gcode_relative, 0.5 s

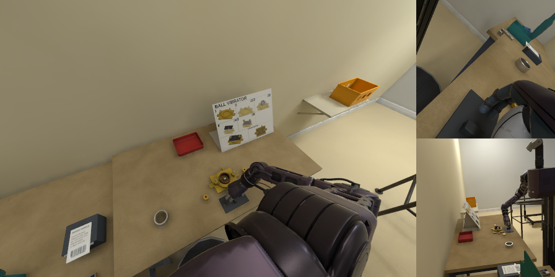R 227 -276 35, 0 0 -100, 16 99 0, 45, tips 12 11 105, 20 69 106, 5 69 106, -8 34 55, -18 33 50. Base. Head -34 49. Camera 114 -47 717, 55 -37 -75, -56 -83 0

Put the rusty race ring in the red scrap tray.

G91 G1 X22.0 Y-5.2 Z45.2 A0.0 B-0.2 C-16.4 S71.1
M100 (thumb) 0.0 -2.6 0.0
M100 (index) 0.0 2.7 0.0
M100 (middle) 0.0 2.8 0.0
